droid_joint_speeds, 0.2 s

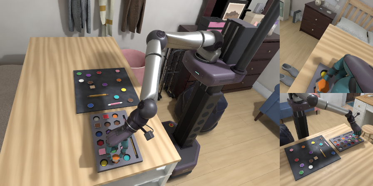R joints -2 88 64 65 59 -48 -85, 676 362 947, 6 21 -98, 100 -3 5, 15, tips 15 26 125, 15 66 126, 6 45 64, -11 42 57, -22 41 52. Torso joints 851. Base. Camera 787 699 1591, -34 -69 -64, -93 33 14

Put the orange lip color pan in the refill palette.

[0.00, 0.02, -0.02, -0.01, -0.02, 0.02, 0.02, 1.00, 0.000, 0.000, 0.000, 0.000, 0.000, 0.000, 0.000, 0.000, 0.000, 0.000, 0.000, 0.000, 0.000, 0.000, 0.000, 0.000, 0.000, 0.000, 0.00]
